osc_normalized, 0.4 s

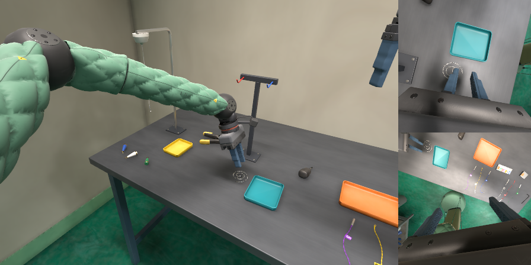R 521 -375 1316, 0 0 -100, 0 -100 0, 110. L 787 -156 945, -24 -31 -92, -85 53 4, 28. Camera 153 -6 1421, 87 -1 -49, -1 -100 0

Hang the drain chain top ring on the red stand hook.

[0.001, 0.001, 0.000, 0.000, 0.000, 0.000, -1.00, 0.096, -0.103, -0.291, -0.040, 0.042, 0.140, 0.48]
